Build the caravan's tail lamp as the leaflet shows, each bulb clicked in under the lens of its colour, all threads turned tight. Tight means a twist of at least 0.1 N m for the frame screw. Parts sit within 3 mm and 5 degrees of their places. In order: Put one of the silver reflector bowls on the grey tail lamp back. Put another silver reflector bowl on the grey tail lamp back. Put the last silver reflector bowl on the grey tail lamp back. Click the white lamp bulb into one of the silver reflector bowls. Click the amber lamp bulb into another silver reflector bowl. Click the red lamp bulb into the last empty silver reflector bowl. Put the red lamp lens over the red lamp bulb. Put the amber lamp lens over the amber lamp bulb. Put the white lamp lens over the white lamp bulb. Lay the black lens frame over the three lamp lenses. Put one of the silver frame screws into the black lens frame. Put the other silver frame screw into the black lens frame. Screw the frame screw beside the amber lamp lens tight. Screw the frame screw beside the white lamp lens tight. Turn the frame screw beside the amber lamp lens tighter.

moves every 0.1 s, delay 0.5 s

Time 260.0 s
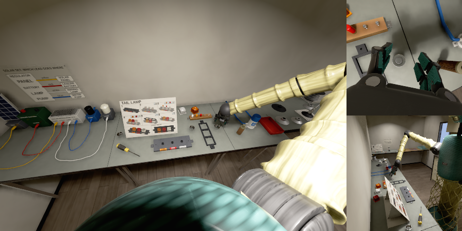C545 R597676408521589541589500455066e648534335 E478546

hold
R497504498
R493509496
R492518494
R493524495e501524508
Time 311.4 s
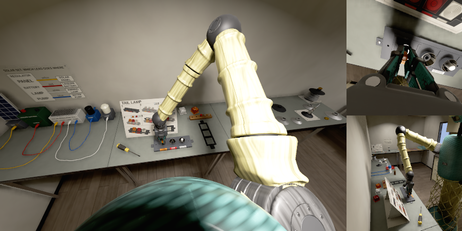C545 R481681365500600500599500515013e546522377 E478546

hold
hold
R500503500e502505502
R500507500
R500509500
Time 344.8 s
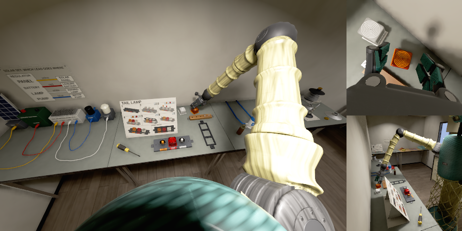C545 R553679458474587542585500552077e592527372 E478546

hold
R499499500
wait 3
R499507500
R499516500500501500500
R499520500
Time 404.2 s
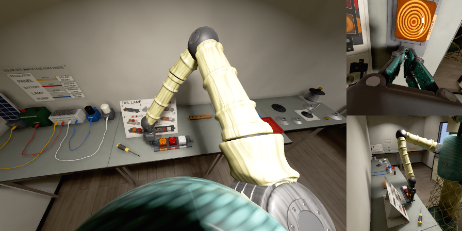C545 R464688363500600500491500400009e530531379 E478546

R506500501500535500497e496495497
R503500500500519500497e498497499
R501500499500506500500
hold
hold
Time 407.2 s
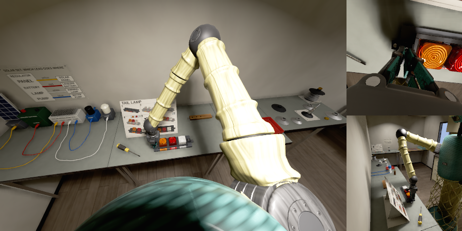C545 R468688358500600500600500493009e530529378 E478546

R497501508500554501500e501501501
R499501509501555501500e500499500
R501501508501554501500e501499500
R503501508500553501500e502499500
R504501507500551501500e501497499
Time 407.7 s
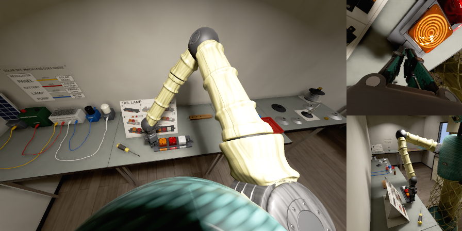C545 R465688361500600500551500414009e530531379 E478546

R506501506501551500500e499496498
R507501505501551500500e499495498
R507501503500545500500e498495498
R505501501500533500507e497495498
R501500500501505500500e498499499
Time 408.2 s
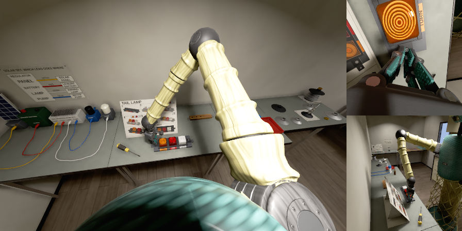C545 R464689365500600499452499412009e531532379 E478546

R496499498501478500500
R493499497500460499500e501504502
R493499496500452499500e500505502
R494500494500449500500e499504501
R495500493500449500500e499504501
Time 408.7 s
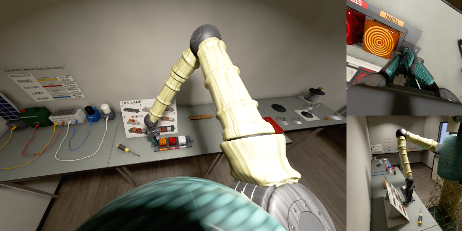C545 R467688368500600499402500478009e531529378 E478546

R496500492500448500500e499503501
R498500491500447500500e500502501
R500500491500446499500e498501500
R502500491500446499500e499500500
R503500491500447500500e499497499
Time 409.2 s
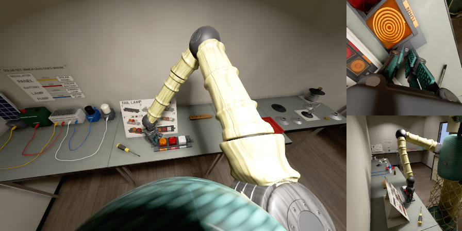C545 R465688366500600500441500419016e531531379 E478546

R505500493500448500500e500497499
R506499494500448500500e502497499
R507500495500448500500e502497499
R508501497500450499500e500496499
R507501499500456499500e502497500
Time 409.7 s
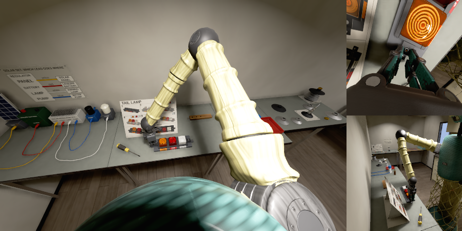C545 R464688361501600500539500408016e531532379 E478546

R505500500500467500490e500498499
R501500500500495500500
R496500499500522500500e500503501
R493500500500540500500e501506502
R492500502500549501500e500505502
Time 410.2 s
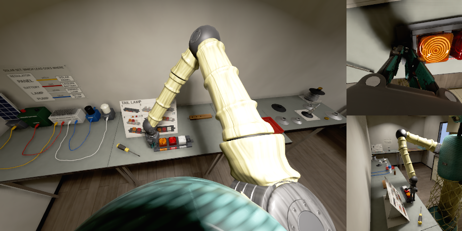C545 R468688358500600500598500481016e531530378 E478546

R492500503500551501500e500505502
R493500505500551501500e500503501
R494500506500553501500e501503501
R495500507500553501500e502503501
R497500508501554501500e502502501
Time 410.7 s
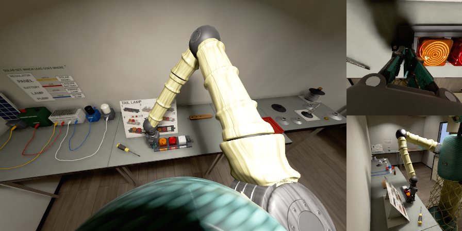C545 R468688358500600500597500476009e531530378 E478546

R499500509501555501500e501500500
R501500508501553501500e501499500
R503500508501552500500e502499500
R504500507500552500500
R506500506500552501500
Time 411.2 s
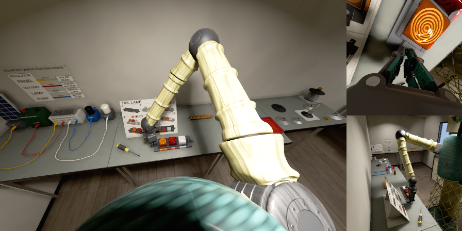C545 R464689361500600499532499405009e531532379 E478546

R506500505501551500500e499495498
R506501503500543499500e500497499
R505500502500535500500e499497499
R503500501501520500500e499498499
hold
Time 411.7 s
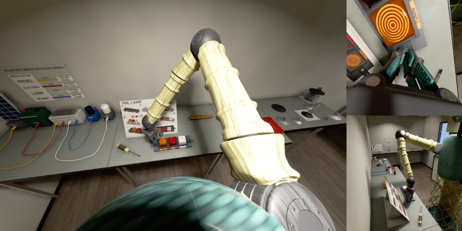C545 R465689366500600499436500423009e533532379 E478546

hold
hold
R497500499500485500507
R495499498500470500500
R493499497500459499500e498503501
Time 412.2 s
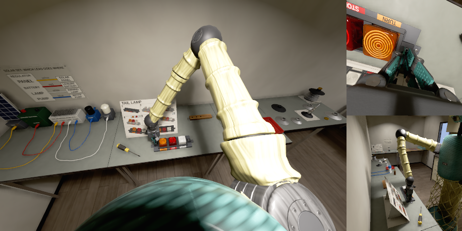C545 R468689368500600500401500484009e533530379 E478546

R493500495500452499500e499506502
R494500494500448500500e500505502
R495500493500448500500e499503501
R496499492500448500500e498502500
R498500491500447500500e499501500
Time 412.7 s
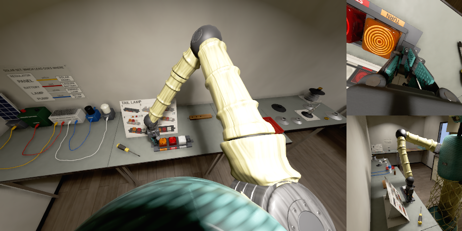C545 R467688367500600500407500464017e532530378 E478546

R500500491500446500500e499500500
R502500491500446499500e499500500
R504500492500446499500e498498499
R505500492500447500500e500497499
R506500494500448500500e501497499
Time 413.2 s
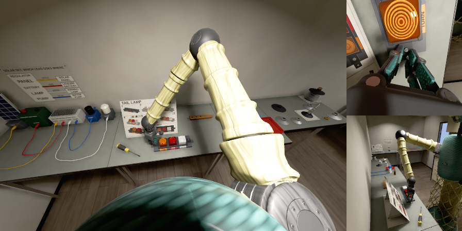C545 R464688364500600500477500403016e532532379 E478546

R507500496500449500500e501497499
R507500497500450499500e501496499
R507500498500456499500e500497499
R505501499500467500490e500497499
R501500500500494500500
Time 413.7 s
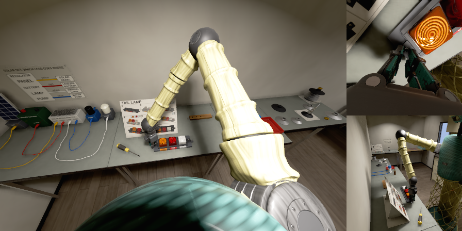C545 R465688359500600500572500430016e531531379 E478546

R496500500500522500500e500503501
R493500501500540500500e501505502
R492500502500549501500e500505502
R492500504500552501500e501504502
R493500505500552501500e502505502
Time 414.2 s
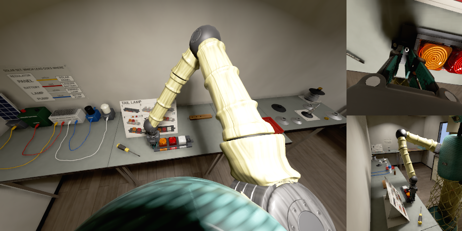C545 R469689358500600500600500508014e531530378 E478546

R495500506501552501500e501504501
R496500507501553501500e501502501
R498500508500554501500e502501501
R500500508500553500500e501499500
R502500508501554500500e502500500
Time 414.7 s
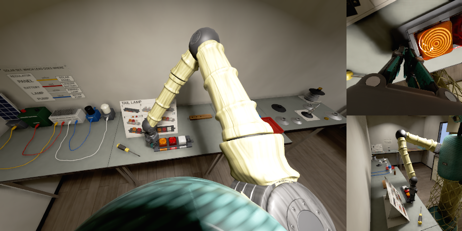C545 R466689359500600499580499440009e531532379 E478546

R503500508501553500500e503499500
R505500506501551501500e501497499
R506500506501552500500e501496499
R507500504500550500500e501496499
R507500502500544500500e501496499
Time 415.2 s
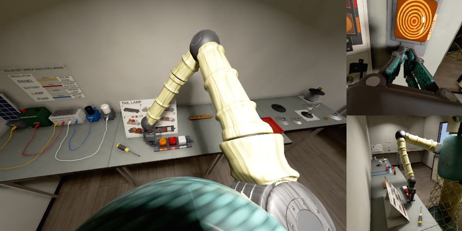C545 R464689363500600499491499400009e532533380 E478546

R505500501500533500507e500497499
R501499499500505500500e499499499
R496499498500477500500e498501500
R494499497501460499500e498503501
R493499496501452499500e498503501
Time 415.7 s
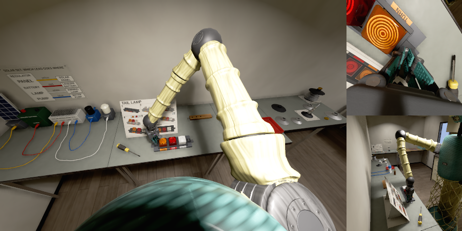C545 R466689367500600500412500453009e534532379 E478546

R493500494500449500500e497503500
R495500493500448500500e497502500
R497500492500448499500e499502501
R498500491500447499500e497500500
R500500491500446499500e499500500
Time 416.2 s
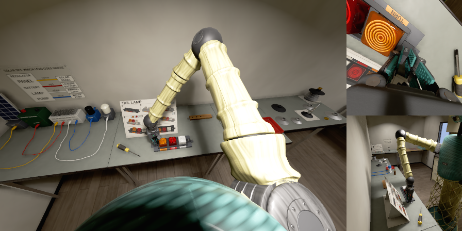C545 R466689367500600500415500448016e534532379 E478546

R502499491500446500500e499499499
R503500491500447500500e499498499
R505500493500448499500e499497499
R506500494500448499500e500497499
R507500495500448500500e500496499
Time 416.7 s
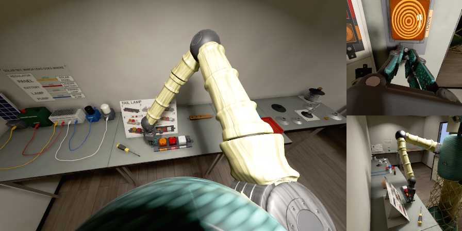C545 R464689363500600500498500400016e532533380 E478546

R508500497500450500500e501497499
R506500499500457500500e501497499
R505501500500468499490e499497499
R501500500500494499500e500499500
R496500500500522500500
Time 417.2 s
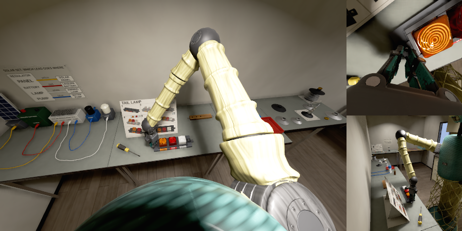C545 R466688359500600500584500446016e532532379 E478546

R493500500500540500500
R492500502500549501500e501506502
R492500503500551501500e504507503
R493500505500551501500e502505502
R495500506500552501500e501503501
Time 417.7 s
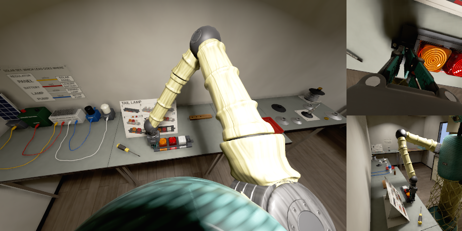C545 R469689358500600500600500505010e532531379 E478546

R496500507501554501500e502503501
R497500508501554501500e503502501
R499500508501554501500e503501501
R501500508500553501500e501500500
R503500507500552501500e502499500
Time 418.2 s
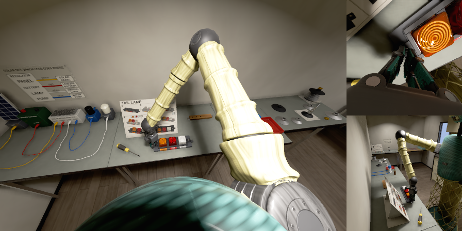C545 R465689360501600500567499426009e531533379 E478546

R504500507501552500500e503499500
R506500506500552500500e501498499
R507500504500550500500e501496499
R506500503501544500500e501497499
R505500501500534500500e501498499
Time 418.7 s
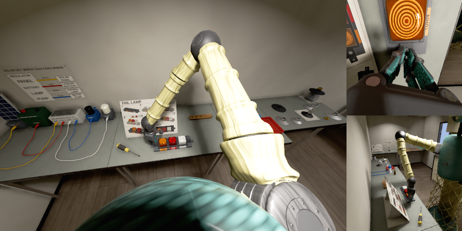C545 R464689364500600499471499404009e533534380 E478546

R503500500500520500500e500498499
hold
hold
hold
R497499499500485500510
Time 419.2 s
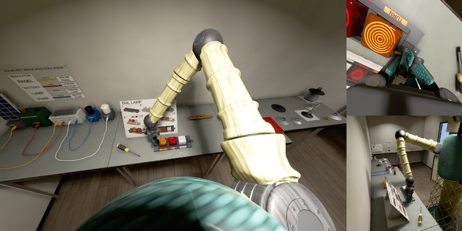C545 R467689368500600500405500468009e535532380 E478546

R495499498500470499506e498502501
R494499497500459499500e498503501
R493500496500451500500e498504501
R493500494500448500500e498503501
R495500493500449500500e497502500
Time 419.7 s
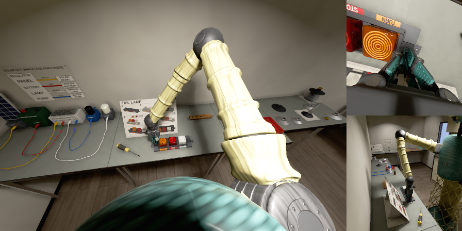C545 R468689368500600500401500485009e535532380 E478546

R497500491500447499500e497501500
R498499491500446499500e497501500
R499499491500446500500e499500500
R501500491500446500500e498499499
R504500492500447500500e499499499
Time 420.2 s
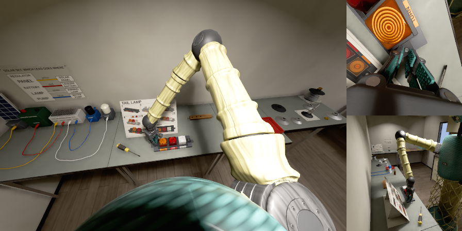C545 R465689366500600500441500419015e534533380 E478546

R505500493500447500500e499497499
R506500494500448499500e499496499
R508500495500448499500e499496498
R508501497500449500500e500496498
R507500499500456500500e499496498
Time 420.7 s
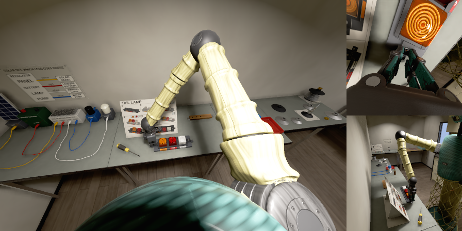C545 R464689361500600500538500407015e532533380 E478546

R505500500500468500491e500497499
R500501500500495500500e499501500
R496501500500522500500e499503501
R493500501500540500500e500505502
R492500502500549500500e500506502
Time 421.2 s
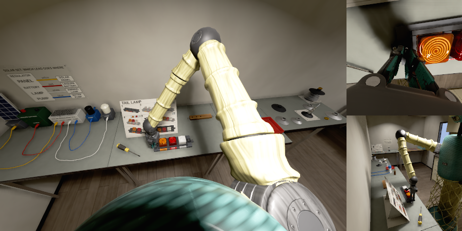C545 R468689358500600500598500482015e532531379 E478546

R492500504500552501500e501506502
R493500505500552501504e502505502
R495500506500552501500e501504501
R496500507501553501500e502503501
R498500508501554501500e503503501
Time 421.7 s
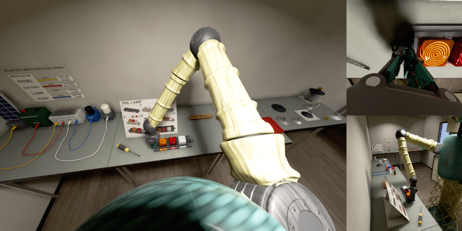C545 R468689358500600500597500476009e532532379 E478546

R499500508501554501500e503502501
R501500508500553500500e503501501
R503500508500552500500e502499500
R505500507501552500500e501497499
R506500506501551500500e502497499
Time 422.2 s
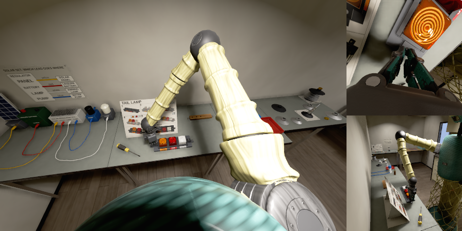C545 R464689361500600500532499405009e533534380 E478546

R507500504501550500500e502497499
R507500503500544500500e502497499
R505500501500532500510e502498500
R501499500500505500506
R497499499500478499500
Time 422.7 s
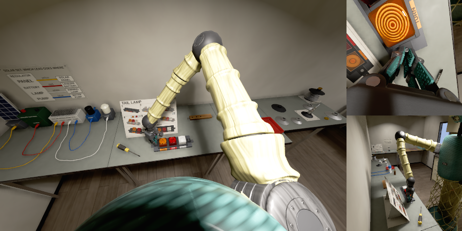C545 R465689366500600499436500424009e535534380 E478546

R494500498501460499500e495502500
R492500495500451500500e497504501
R494500493500449499500e498503501
R495499493500449499500e496502500
R496499492500447500500e496500499
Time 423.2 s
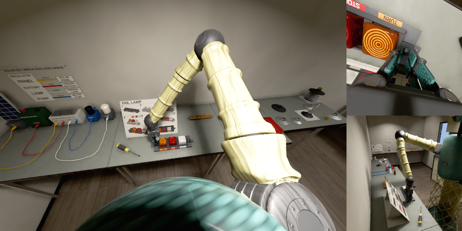C545 R467689368499600500403499475019e537533380 E478546

R497500491500447500500e496499499
R500500491500446500500e496500499
R502500491500446500500e497499499
R504500491500446500500e499498499
R505500493500448499500e501498500
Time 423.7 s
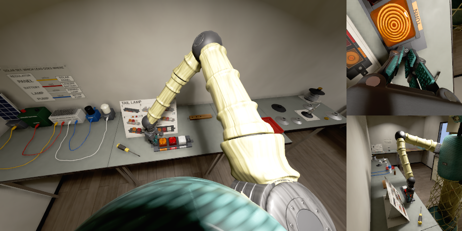C545 R464689365500600500458500409016e534534380 E478546

R506499495500448499500e500497499
R507500495500448500500e499495498
R508501496500449500500e499495498
R507500499500456499500e500496499
R505500500500468499491e500498499
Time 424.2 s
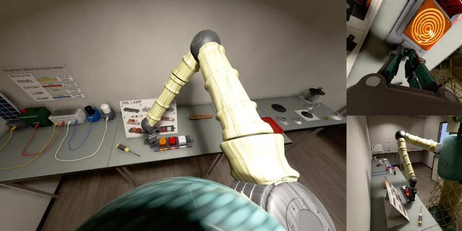C545 R465689360500600500556500417016e533533380 E478546

R500501500500495500500
R496500500500522501500
R493500501500540501500e501505502
R492500502500548500500e502507503
R492500504500551500497e500505502
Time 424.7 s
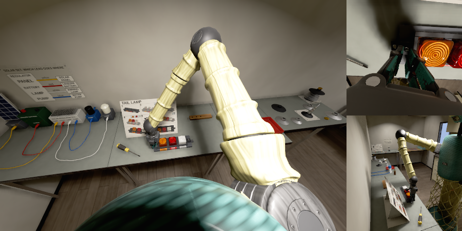C545 R469689358500600500600500497016e533531379 E478546

R493500505500552501500e502505502
R495500507501553501500e503504502
R496500508501553501500e502502501
R498500508501554501500e503502501
R500500509501554501500e504502501
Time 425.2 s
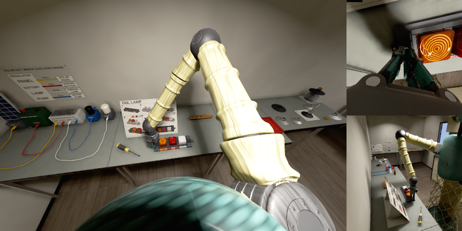C545 R467689358501600500590499457009e533533379 E478546

R502500508500554501500e505501501
R503500508500553500500e503499500
R505500507501552500500e503499500
R506500506501551500500
R507500504500550500500
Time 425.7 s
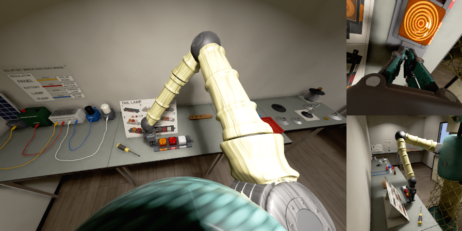C545 R464689362500600500512500401009e534535380 E478546

R507500503500544500500e502497499
R506500501501535500500e503499500
R503500500501520500500e501499500
hold
hold
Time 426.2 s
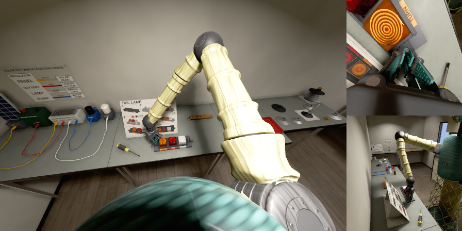C545 R466689367500600500422500438009e536535381 E478546

R500499499
R500498499500500500507
hold
hold
hold
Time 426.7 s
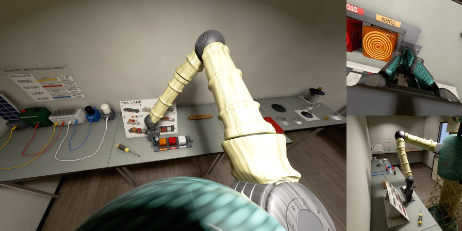C545 R468689368500600500401500485009e537534380 E478546

hold
hold
hold
R500482500
R501465500e517476493
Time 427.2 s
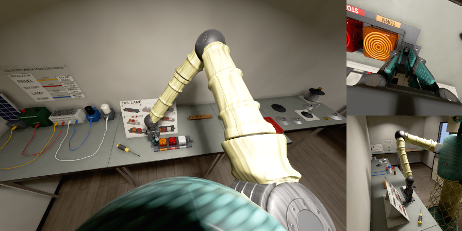C545 R468689368500600500401500485016e537533381 E478546

R507454500e527469490
R515455501499496500500e533470489
R518465503499479499500e536480492
R521480503500461499500e535493496
R524491503500454499500e534499498
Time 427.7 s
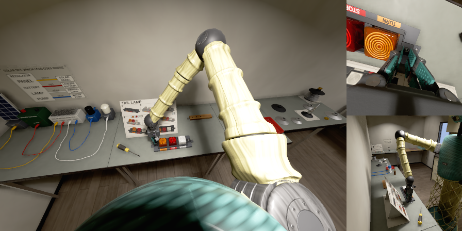C545 R468686367500600500401500485016e539531379 E478546

R527495503500453499500e535503499
R529497503500453499500e535504498
R531499504500453499500e535503496
R531500503500454499500e534503495
R531500504500455499500e534503494
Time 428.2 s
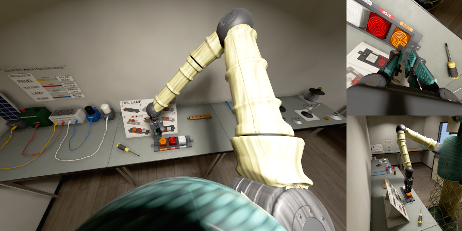C545 R476666369500600500410500456016e556519376 E478546

R531500504500455499500e533502493
R531500503500455499500e532502492
R530500504500455499500e531502491
R530500504500456499500e531502490
R530500503500456499500e531502489
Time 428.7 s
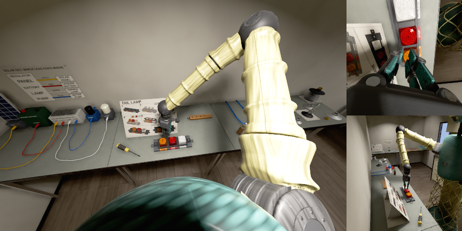C545 R492665371500600500478500402016e576520374 E478546

R529500503500456499500e528502489
R528502504500455499500e526503489
R526505504500454499500e521505491
R522509503500454499500e516505494
R520515502500459499500e512508497
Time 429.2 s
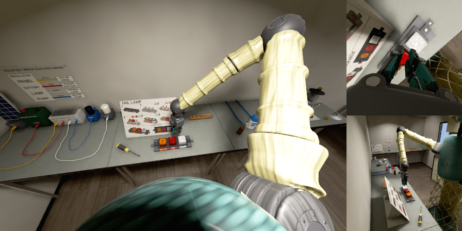C545 R509665374500600500560500420016e595522369 E478546

R518526502500476500500e506515503
R515535502e501520508
R508536501e493521512
R502530500500500499500e491519512
R499520500e492513509
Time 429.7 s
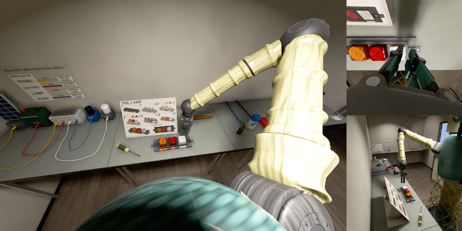C545 R524667376500600500600500494016e608524364 E478546

R499512499
R500506499
R500504500
hold
R499501500
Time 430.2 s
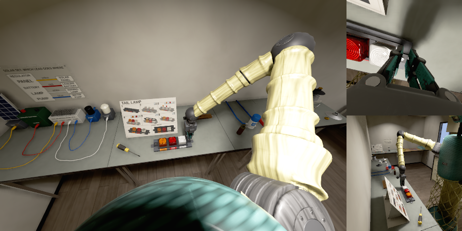C545 R530684377500600500599500515016e607534368 E478546

hold
R500500499
hold
hold
R502499500500515500490
